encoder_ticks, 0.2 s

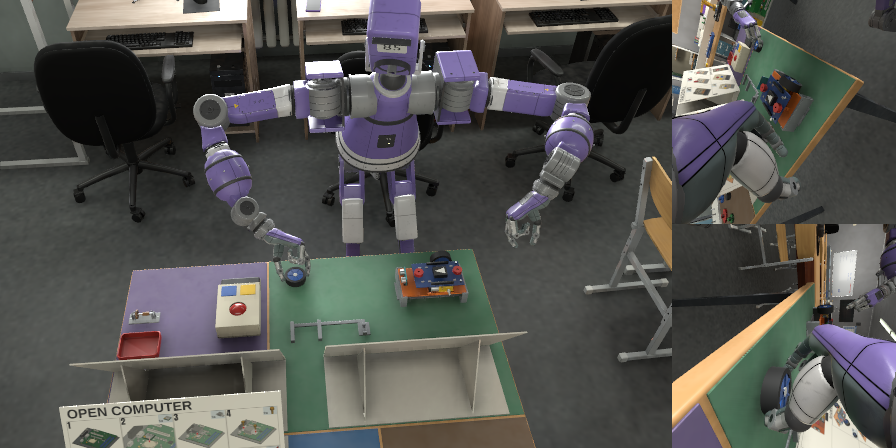R joints 130 89 -141 110 162 -25 -165, 430 -302 17, 73 13 -67, -17 98 0, 33, tips 15 13 124, 16 79 125, 6 44 63, -10 43 56. L joints 109 79 -82 109 107 -58 -80, 490 299 152, 48 12 -87, 5 99 16, 17, tips 15 -24 124, 15 -69 125, 7 -43 74, -10 -40 66. Torso joints 432. Base. Camera 1602 -276 1363, -71 5 -70, 8 100 -1
3528,3062,442,3304,3893,1765,173,33,15,13,124,16,79,125,6,44,63,-10,43,56,3292,2951,1111,3286,3270,1388,1138,17,15,-24,124,15,-69,125,7,-43,74,-10,-40,66,432,0,0,2048

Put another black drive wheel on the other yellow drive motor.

3528,3062,442,3305,3891,1766,176,18,17,43,117,19,48,117,6,44,63,-10,42,56,3292,2951,1111,3286,3270,1388,1138,17,15,-24,124,15,-69,125,7,-44,73,-10,-40,66,432,0,0,2048
